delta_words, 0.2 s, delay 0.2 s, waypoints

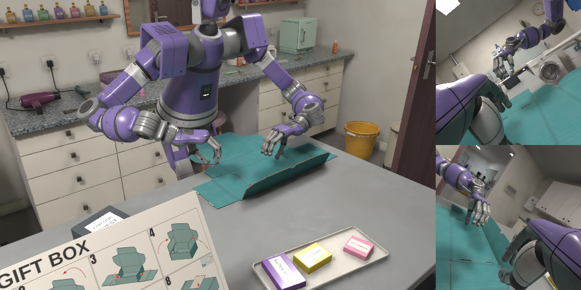R -36 518 966, 46 89 2, 89 -46 0, 13, tips 16 34 123, 21 60 124, 4 62 124, -13 65 122. L 169 573 1100, -47 82 -32, 65 57 51, 59, tips 12 -6 122, 21 -80 125, 4 -80 125, -12 -81 122. Base. Camera 1467, -1 44 90, 100 3 0

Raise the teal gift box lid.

R left 30 down 15 away 29 tipaway 2 ccw 6 tipright 8 open 9t499494501i500503501m500502501 L right 27 up 2 near 34 tipnear 3 ccw 1 tipleft 8 close 7t502493501i500500500m500500500r500500500 B500500500
